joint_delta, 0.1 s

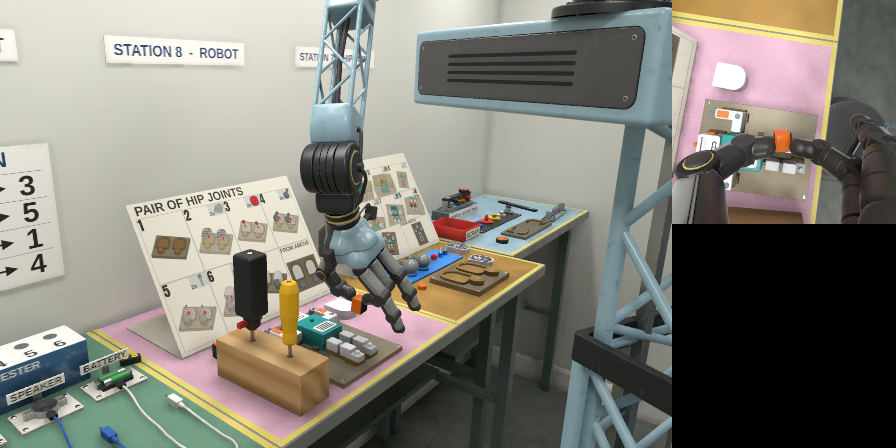R joints -7 72 25 127 67 -48 105, 450 147 101, 17 -30 -94, -87 -50 0, 15, tips 0 -22 157, 30 95 176, 0 17 160, -30 94 176. Torso joints 819. Camera -384 599 510, 87 -42 -27, -43 -90 1

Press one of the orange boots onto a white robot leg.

R480522518506518482557485t500509496i500500500m500484491r500500500
